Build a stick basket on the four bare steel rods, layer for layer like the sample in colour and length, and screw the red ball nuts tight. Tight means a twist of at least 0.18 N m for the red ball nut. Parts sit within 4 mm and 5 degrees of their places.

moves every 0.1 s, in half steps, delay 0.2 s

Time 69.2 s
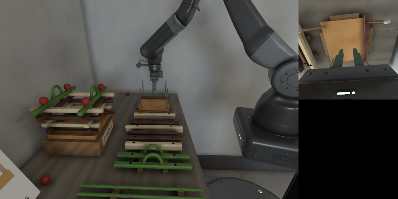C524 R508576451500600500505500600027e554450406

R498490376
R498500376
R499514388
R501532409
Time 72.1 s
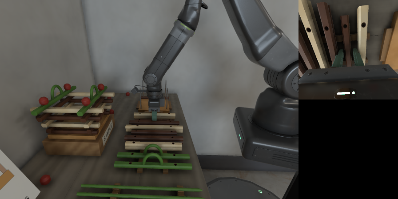C524 R506595404500600500504500600027e542454381

hold
R501498501
hold
hold
hold
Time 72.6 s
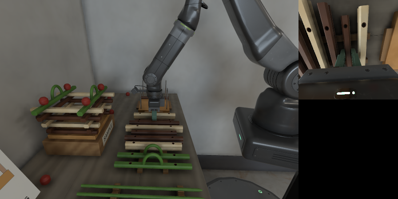C524 R506595404500600500504500600017e542454381

R501484499
R501466501
R503438511
R503418525
R501410547
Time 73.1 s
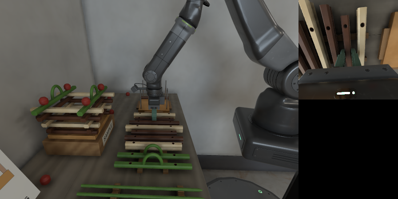C524 R506591404500600500504500600017e544451381

R501414566
R502420582
R504428586
R504444583
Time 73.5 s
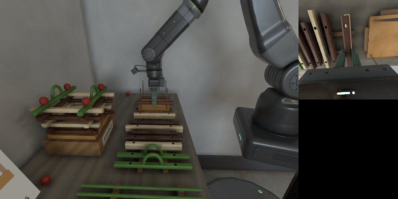C524 R506573414500600500504500600017e557442384

R502462576
R501486552
R501504527
R501506510
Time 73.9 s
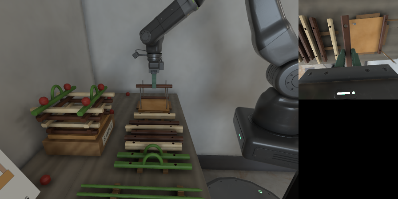C524 R507560432500600500504500600017e563440392

hold
hold
R501500499
hold
hold
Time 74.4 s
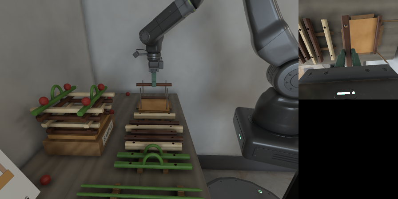C524 R507561436500600500504500600017e562441394

hold
R501498496
hold
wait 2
R503506500
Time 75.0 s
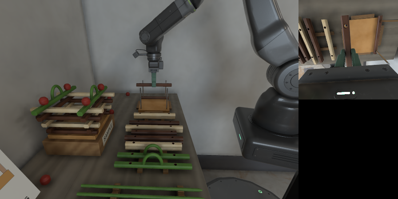C524 R507561436500600500504500600017e562441393

R503514500
R500520500
R500524500
R501540499
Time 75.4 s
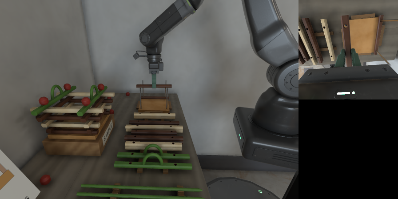C524 R507563436500600500504500600017e561441394

R501556499501502501500
R501572499
R501582499
R501582499
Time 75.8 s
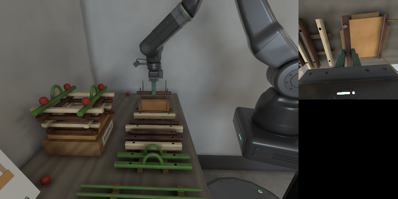C524 R507574436500600500505500600017e556445396

R501574499
R501552499
R501528499
R501510499
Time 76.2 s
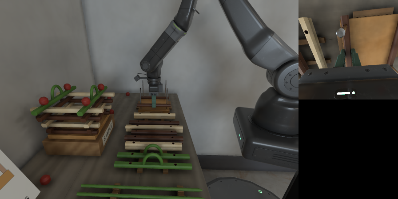C524 R507592436500600500505500600017e546455400

hold
hold
R501500499500500500514
R501500499500500500510
hold
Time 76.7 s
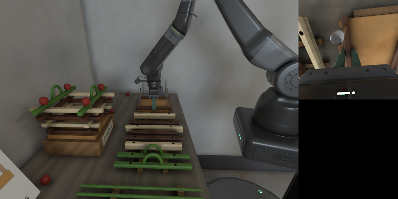C524 R507594436500600500505500600017e544457401

hold
hold
hold
R501496501
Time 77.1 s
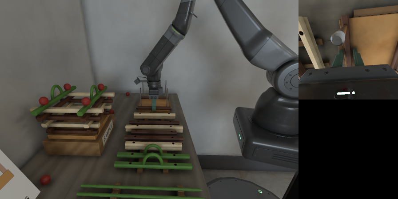C524 R507594436500600500505500600027e544457401

R501484501
R501468496
R502448482
R500432463
R500432435
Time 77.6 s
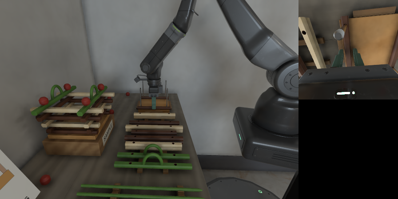C524 R507591436500600500505500600027e545455401

R501440409
R498452395
R499462391
R499470388
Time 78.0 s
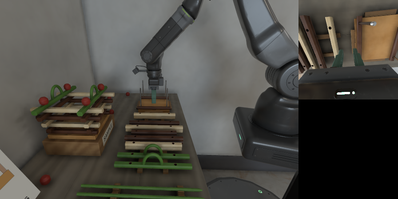C524 R507577422500600501505499600027e554445389

R499478385
R499490385
R499502391
R499520411
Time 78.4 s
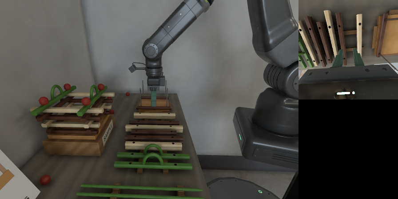C524 R506570397500600501505499600027e560439375

R500536438497498500500
R499540467
R501534490
R503520500
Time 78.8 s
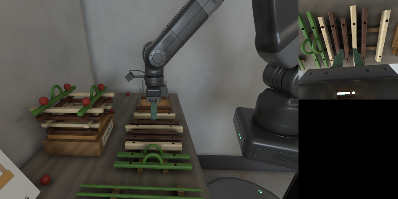C524 R505574377500600501504499600027e558440365

hold
hold
hold
hold
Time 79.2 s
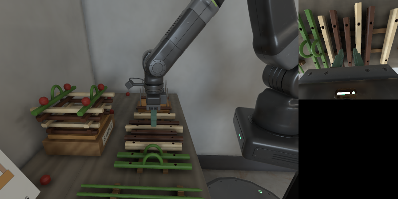C524 R505579376500600500504500600027e554443364

hold
R501498501
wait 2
R503512500
R503528503
R501542501
R503550500
R503542500
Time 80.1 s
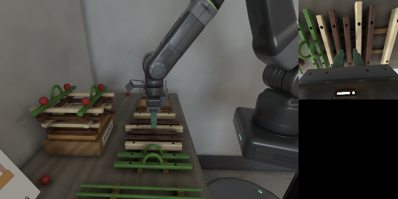C524 R505582376500600500504500600027e552444364

R501526501
R501510501
R503502500
hold
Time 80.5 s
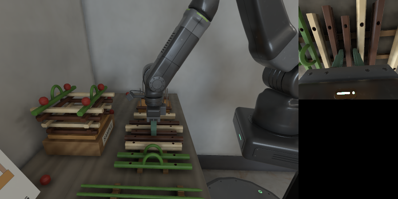C524 R505591377500600500504500600027e545450364

R503498500500502500482
hold
hold
hold
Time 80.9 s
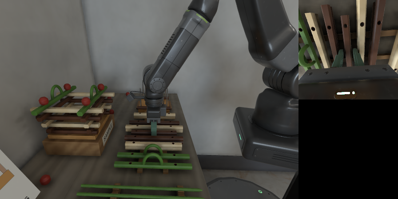C524 R505591376500600500505500600027e545450364

hold
hold
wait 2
R500484500
R501466504
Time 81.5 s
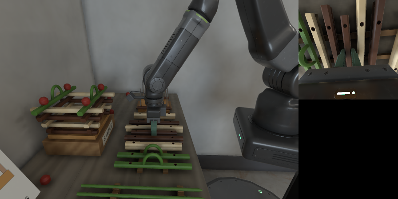C524 R505591376500600500505500600017e545450364

R507446518501512501500
R512434535500528500500
R519430562500544500500
R523434586500556500500
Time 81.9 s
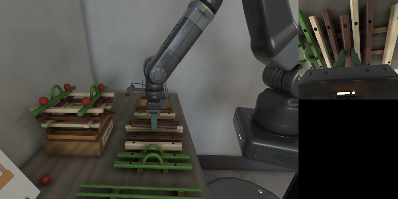C524 R506583379500600500512500599017e550445365

R528442599500562500500
R526448603500566500500
R527454605500568500500
R530458608501570499500
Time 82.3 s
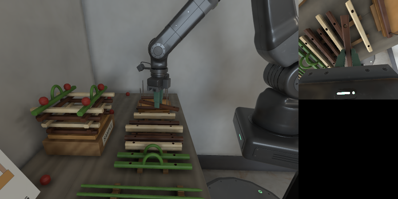C524 R511569398500600500553501585017e562437375

R530462611501570499500
R529468612501570499500
R529474612501566499500
R530482611501562499500
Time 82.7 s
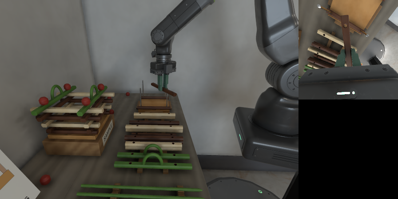C524 R518560422500600499589501546017e570435385

R527494605501554501500
R525506594501544501500
R516518562501526499500
R508524528
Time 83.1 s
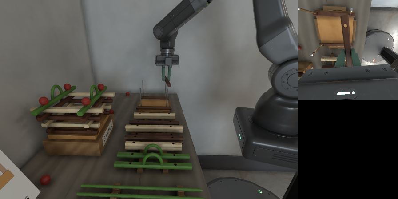C524 R524557446499600499600501503017e572436396

R503516509
hold
hold
hold
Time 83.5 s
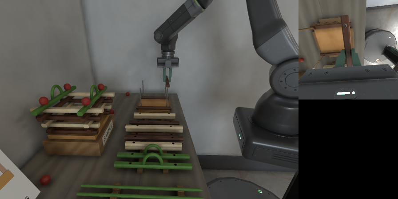C524 R525561453500600500600500495017e570439402

hold
hold
R501498496
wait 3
R500506497
R500512497
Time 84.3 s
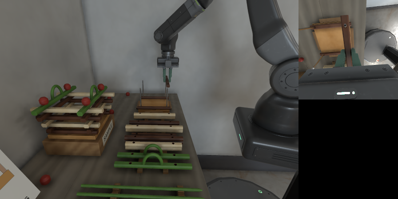C524 R525561452500600500600500495017e570439402

R501518499
R501522499
R501532499
R503546497
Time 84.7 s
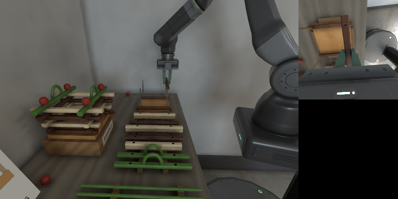C524 R525564452500600500600500495017e568440403

R501564499
R501574499501500501500
R501574499
R501566499
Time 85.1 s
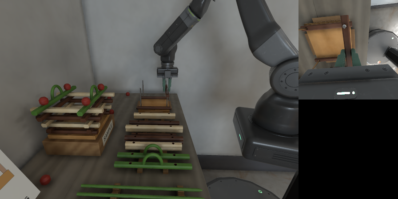C524 R525577452500600500600500495017e563445406

R501548499
R501526499
R501510499
hold
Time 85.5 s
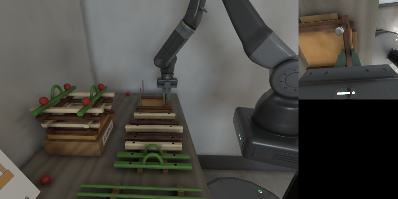C524 R525590452500600500600500495017e555452412

hold
R501500499500500500515
R501500499500500500510
hold
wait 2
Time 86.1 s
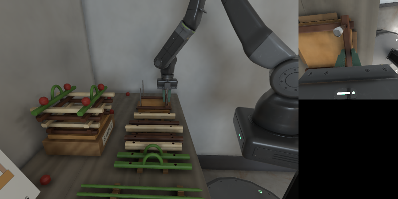C524 R525590452500600500600500495017e554453412

hold
R501490499
R501474499
R500446497500492500500
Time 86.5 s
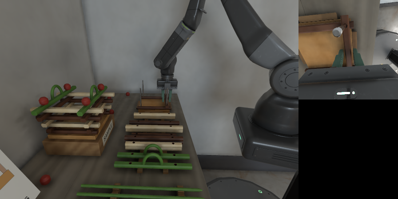C524 R525590452500600500600500495027e554453412

R499418490500478500500
R496400476500464500500
R490396456500454500500
R484408432500448500500
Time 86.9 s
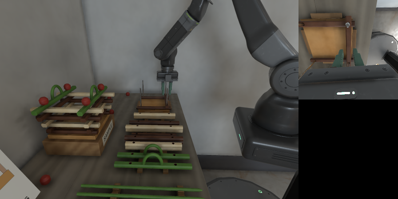C524 R525576451500600500600500507027e560447408

R479428411500444500500
R475454395499440499500
R473476387499438499500
R473496384500438500500
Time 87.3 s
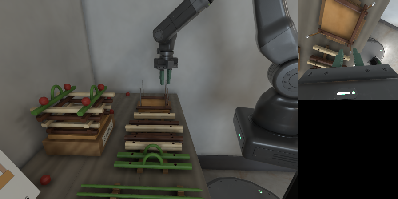C524 R521558435499600500589500547027e571436393

R473510384500438500500
R471524385500440500500
R471534388499442501500
R474544391497444500500
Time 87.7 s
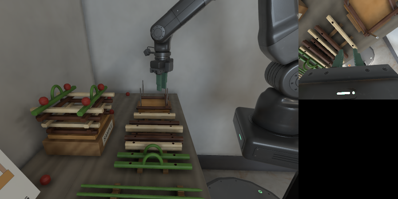C524 R514558409500600501557499582027e572433381

R474552394499446499500
R477562405500454500500
R482572422499466501500
R488568448499478501500
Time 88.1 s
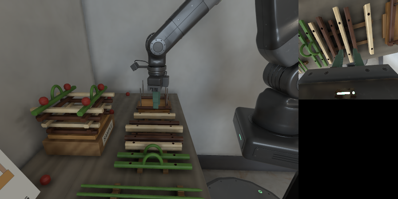C524 R508568385500600501518499598027e564436370

R495554477
R500532497
hold
R503502500
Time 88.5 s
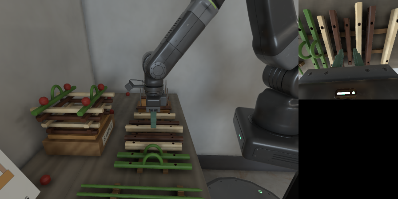C524 R505581376500600501504499600027e553443364

hold
hold
R501498501
hold
R503498503
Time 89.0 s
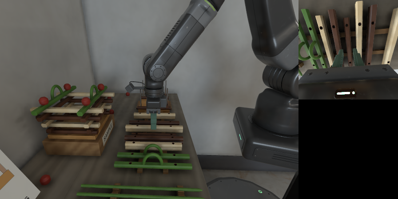C524 R505582376500600500505500600027e552444364

R503498503
hold
R501498501
hold
R501500501
R503512500
R503528500
